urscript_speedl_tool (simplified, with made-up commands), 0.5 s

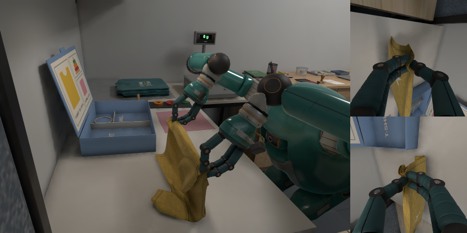R 21 323 711, -55 82 -15, 79 58 22, 0, tips 0 -9 145, 12 5 146, -12 6 146. L 90 323 436, -57 81 -14, -78 -59 -21, 0, tips 0 9 145, 12 -4 146, -12 -4 146. Base. Camera 1243, 2 40 92, 100 -4 0

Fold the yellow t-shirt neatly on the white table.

right: speedl(in_tool([-0.001, 0.043, 0.008, -0.06, 0.00, 0.00]), a=5)
right: rq_move(255)
right: set_thumb([0.000, 0.000, 0.000])
right: set_index([0.000, 0.000, 0.000])
right: set_middle([0.000, 0.000, 0.000])
left: speedl(in_tool([0.001, -0.043, 0.004, 0.08, 0.01, 0.01]), a=5)
left: rq_move(255)
left: set_thumb([0.000, 0.000, 0.000])
left: set_index([0.000, 0.000, 0.000])
left: set_middle([0.000, 0.000, 0.000])
set_base([0.000, 0.000, 0.000])
